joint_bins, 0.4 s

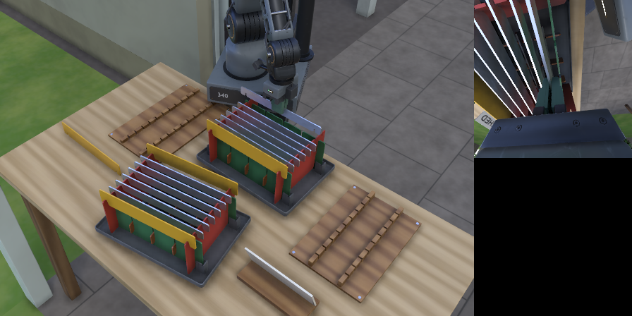R joints -32 3 135 0 43 148, 318 163 988, 0 0 -100, -90 43 0, 2. Torso joints 523. Base. Camera 1472 341 1952, -68 -18 -71, -26 97 0

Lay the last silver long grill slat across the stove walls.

126 133 126 128 125 131 0 128 128 128 128
